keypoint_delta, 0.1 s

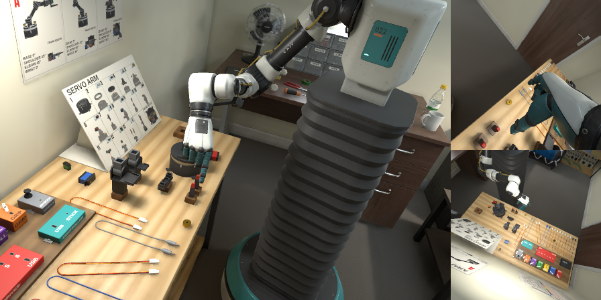R 29 566 759, 1 100 -1, 10 -1 -100, 72, tips 15 -12 123, 15 106 124, 6 43 74, -10 40 66, -21 40 60. Base. Camera 758, 10 55 83, 99 -17 0

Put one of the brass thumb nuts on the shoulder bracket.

R497517491506501492494501508t500510502i500494502m500501500r500500500l500500500
